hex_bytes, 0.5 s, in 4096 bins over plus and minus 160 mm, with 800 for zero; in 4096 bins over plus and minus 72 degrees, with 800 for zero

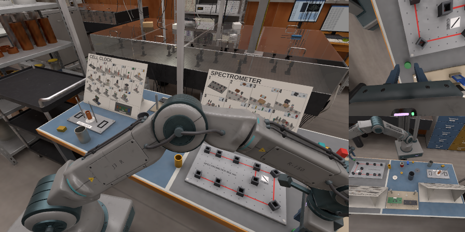R 339 539 179, 0 100 0, 56 0 83, 39. Base. Camera 595, -1 62 78, 100 1 0

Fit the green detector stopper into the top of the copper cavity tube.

79E805871800800800A4E800800800
